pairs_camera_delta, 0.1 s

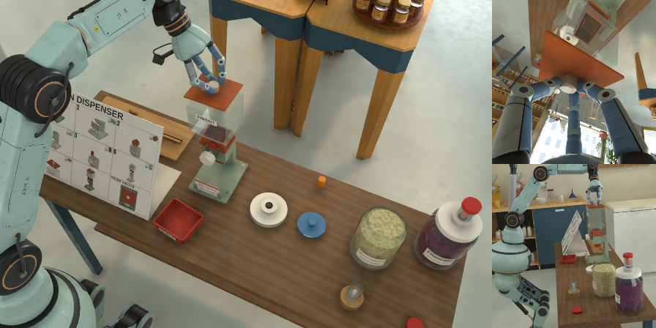R -75 -204 1137, 49 69 54, 43 -72 54, 18, tips 0 -30 148, 10 6 148, -8 5 148. Base. Camera 1203, 2 -58 -82

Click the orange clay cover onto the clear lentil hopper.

position x=+0 y=+0 z=+0 rotation rx=+0.3 ry=-0.4 rz=-0.1 grip=-15 thumb thumb_x=+0 thumb_y=+11 thumb_z=-4 index index_x=-5 index_y=-8 index_z=-4 middle middle_x=+5 middle_y=-6 middle_z=-3 | base forward=+0 left=+0 turn_left=+0.0
